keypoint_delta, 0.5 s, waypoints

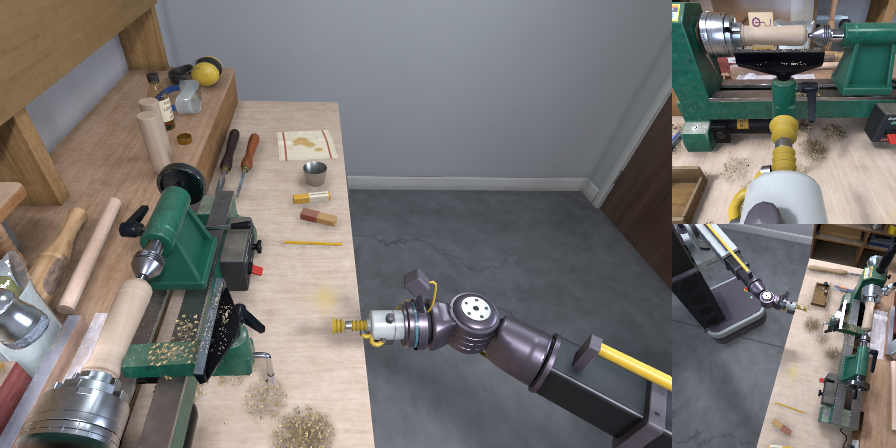R 14 466 315, -100 3 -3, -4 -23 97, 40. Camera 1538, 3 66 75, 100 -4 0

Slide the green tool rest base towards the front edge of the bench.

R510494500499500501499500501
